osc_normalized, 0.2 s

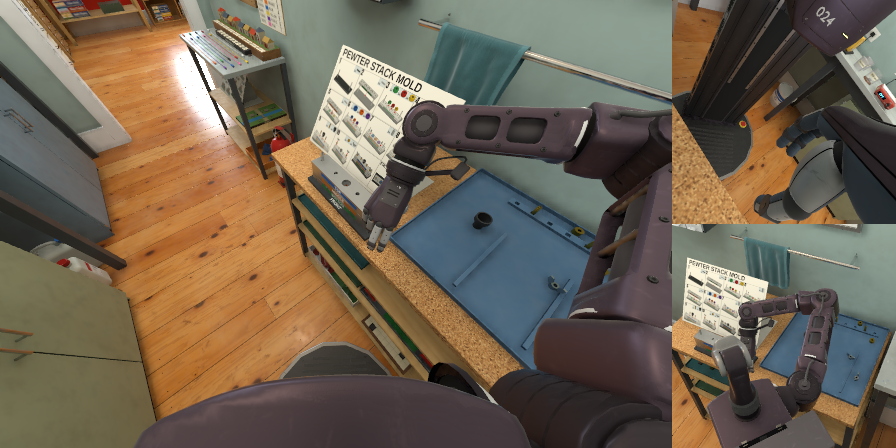R 358 -107 131, 2 1 -100, -82 57 -1, 50, tips 13 9 104, 20 71 105, 5 71 106, -8 33 55, -18 33 50. Base. Camera 123 -4 507, 57 -2 -82, -3 -100 0

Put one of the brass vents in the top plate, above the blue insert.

[-0.002, -0.077, 0.002, 0.002, 0.001, -0.212, 0.27, 0.000, 0.027, 0.001, 0.000, -0.042, 0.000, 0.000, -0.040, 0.001, 0.000, 0.000, 0.000, 0.000, 0.000, 0.000, 0.000, 0.000, 0.000]
